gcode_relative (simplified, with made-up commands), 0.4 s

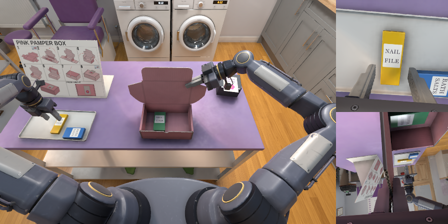R 526 -88 209, 0 86 -51, -100 2 4, 3. L 447 546 70, -1 0 -100, -6 -100 0, 50. Base. Head 0 55. Camera 45 1 692, 57 0 -82, 0 -100 0

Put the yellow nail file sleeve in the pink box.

T1 G91 G1 X-0.1 Y-0.4 Z0.0 A0.0 B0.0 C0.0 S3.8
T2 G91 G1 X-0.2 Y-1.4 Z-39.9 A0.0 B0.1 C0.5 S49.6
